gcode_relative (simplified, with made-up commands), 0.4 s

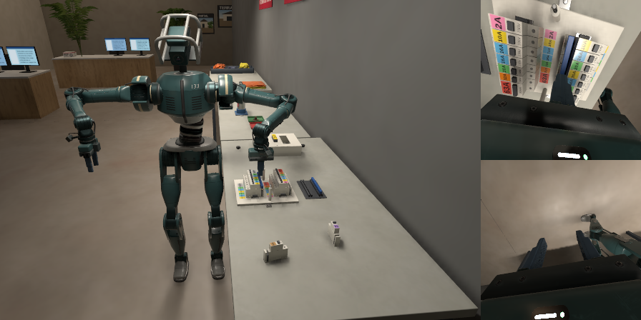R 330 -413 146, -1 -1 -100, -100 0 1, 58. L 380 356 102, 0 0 -100, 1 -100 0, 0. Base. Camera 1630 165 752, -90 7 -42, 8 100 0

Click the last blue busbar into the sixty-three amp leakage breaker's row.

T2 G91 G1 X0.0 Y8.0 Z13.1 A0.0 B0.0 C0.0 S26.0
